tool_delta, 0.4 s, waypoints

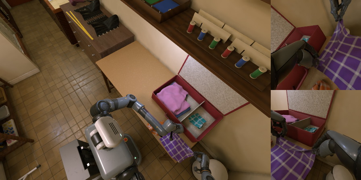R 464 1114 40, -24 87 43, 72 -14 68, 0, tips 17 41 124, 24 51 125, 6 45 124, -14 43 56. L 345 1132 206, -1 100 -1, -99 -1 -11, 0, tips 17 -40 124, 25 -58 123, 6 -49 125, -14 -43 56. Base. Camera 1218, 0 88 47, 100 0 0

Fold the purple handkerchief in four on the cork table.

R505475503495496497500t505536481i498480490m500486490r500500500 L504510502500500500500t505466482i499512495m500518489r500500500 B500500500
